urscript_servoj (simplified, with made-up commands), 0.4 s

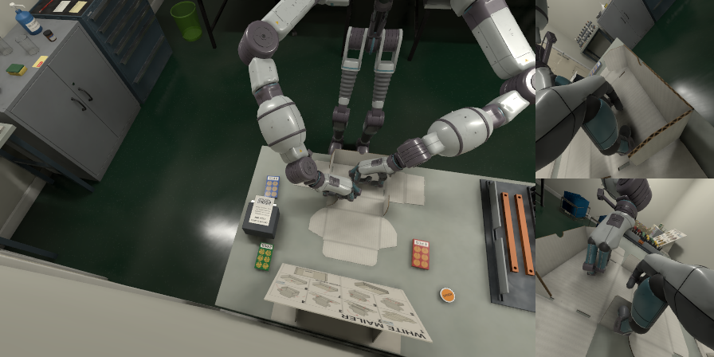R joints 114 27 -125 69 -16 43 88, 797 -49 42, 0 17 -98, 1 98 17, 27, tips 24 25 134, 25 91 135, 9 54 93. L joints 82 40 -78 96 83 -47 -48, 706 40 1, 24 -1 -97, 1 100 -1, 22, tips 24 -28 132, 25 -87 132, 8 -54 91. Torso joints 484. Base. Camera 1284 -102 1094, -43 -21 -88, -24 96 -12
right: servoj([1.9913, 0.4777, -2.1875, 1.2129, -0.2785, 0.7452, 1.5399])
right: rq_move(197)
right: set_thumb([0.024, 0.025, 0.134])
right: set_index([0.025, 0.091, 0.135])
right: set_middle([0.009, 0.054, 0.093])
left: servoj([1.4327, 0.7052, -1.3670, 1.6751, 1.4439, -0.8204, -0.8402])
left: rq_move(207)
left: set_thumb([0.024, -0.028, 0.132])
left: set_index([0.025, -0.087, 0.132])
left: set_middle([0.008, -0.054, 0.091])
set_torso([0.484])
set_base([0.000, 0.000, 0.0000])

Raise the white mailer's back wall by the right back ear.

right: servoj([1.9897, 0.4927, -2.1887, 1.1510, -0.2887, 0.8222, 1.5190])
right: rq_move(226)
right: set_thumb([0.024, 0.036, 0.133])
right: set_index([0.025, 0.083, 0.135])
left: servoj([1.4202, 0.7006, -1.3741, 1.6589, 1.4399, -0.8106, -0.8596])
left: rq_move(201)
left: set_thumb([0.024, -0.027, 0.134])
left: set_index([0.025, -0.090, 0.135])
set_torso([0.483])
set_base([0.000, 0.000, -0.0003])
